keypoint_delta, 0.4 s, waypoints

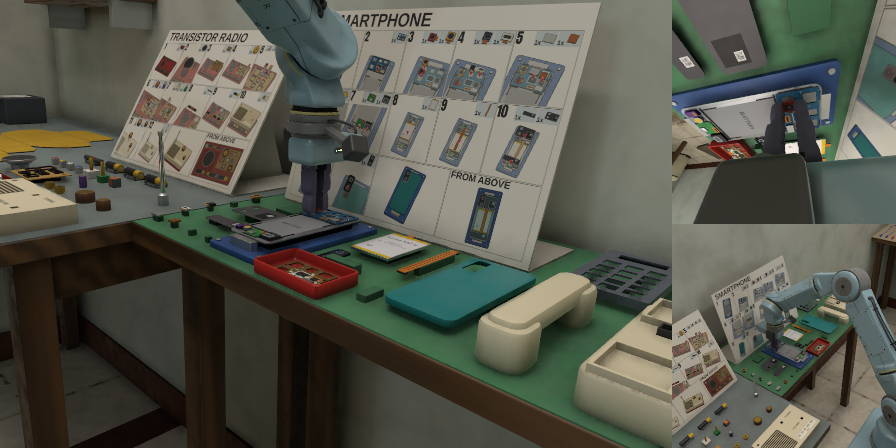R -23 183 730, 1 100 0, 69 0 72, 11. Camera 222, 1 28 96, 100 -4 0

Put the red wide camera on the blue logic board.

R499503500504500504498500497
